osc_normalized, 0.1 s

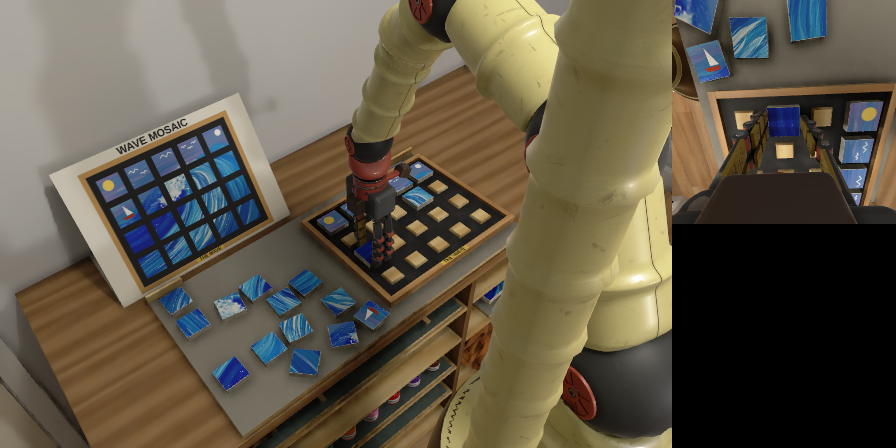R 600 40 58, 0 -1 -100, 95 32 -1, 50. Base. Camera -160 341 940, 68 -20 -70, -33 -94 -5

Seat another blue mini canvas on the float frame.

[0.000, 0.000, -0.007, 0.000, 0.000, 0.000, 0.31, 0.000, 0.000, 0.000]
